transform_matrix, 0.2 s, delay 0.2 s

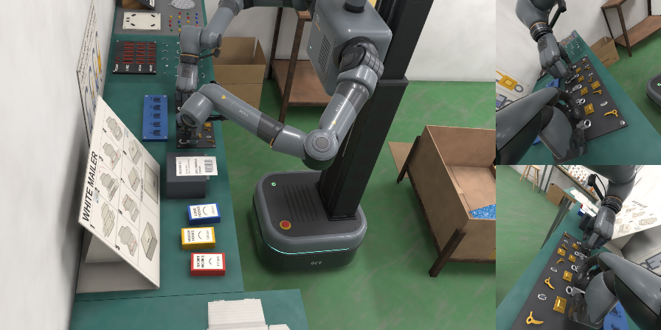R 548 -1 28, 0 -1 -100, 26 97 -1, 9, tips 18 28 107, 25 64 109, 6 44 75, -13 41 67. L 561 171 18, 0 2 -100, -17 99 2, 8, tips 18 -29 107, 26 -64 109, 6 -44 75, -13 -40 67. Camera 687 1324 1040, -20 -69 -69, -98 17 11
right matrix: -0.965 0.262 -0.004 0.548 0.262 0.965 -0.009 -0.001 0.001 -0.010 -1.000 0.028; gripper: 0.009; thumb: 0.018 0.028 0.107; index: 0.025 0.064 0.109; middle: 0.006 0.044 0.075; ring: -0.013 0.041 0.067
left matrix: -0.985 -0.170 0.003 0.561 -0.170 0.985 0.020 0.171 -0.006 0.019 -1.000 0.018; gripper: 0.008; thumb: 0.018 -0.029 0.107; index: 0.026 -0.064 0.109; middle: 0.006 -0.044 0.075; ring: -0.013 -0.040 0.067

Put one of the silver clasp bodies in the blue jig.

right matrix: -0.965 0.262 -0.004 0.549 0.262 0.965 -0.009 -0.001 0.001 -0.010 -1.000 0.028; index: 0.026 0.063 0.109
left matrix: -0.985 -0.170 0.004 0.562 -0.170 0.985 0.020 0.171 -0.007 0.019 -1.000 0.009; index: 0.025 -0.064 0.109; ring: -0.013 -0.040 0.066
